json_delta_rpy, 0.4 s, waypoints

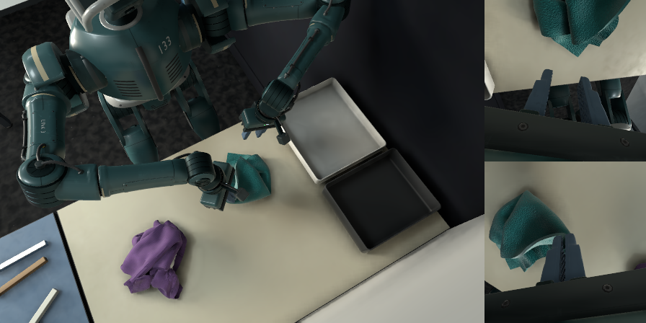R 466 48 898, 13 24 -96, 71 -69 -8, 3. L 327 189 902, -16 -25 -96, -17 -95 28, 33. Base. Camera 747 -44 1807, -36 17 -92, 47 88 -2

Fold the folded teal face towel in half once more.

{"right": {"position": {"x": 14.5, "y": -10.5, "z": -6.9}, "rotation": {"roll": -0.3, "pitch": 2.5, "yaw": -16.1}, "grip": 0.00}, "left": {"position": {"x": -12.4, "y": -16.3, "z": -8.2}, "rotation": {"roll": 1.5, "pitch": -0.6, "yaw": 5.0}}, "base": {"forward": -0.1, "left": 0.0, "turn_left": 0.0}}
